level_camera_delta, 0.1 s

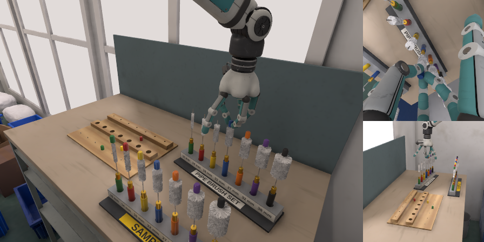R 151 284 531, -1 100 3, 73 3 -68, 5, tips 0 -12 146, 99 -32 141, 3 7 144, -7 9 146, -88 -28 145. Base. Camera 517, 1 47 88, 100 -2 0

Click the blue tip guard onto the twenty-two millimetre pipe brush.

R500500500500500500495t500518488i501499499m494489492r509487491l499500500 B500500500
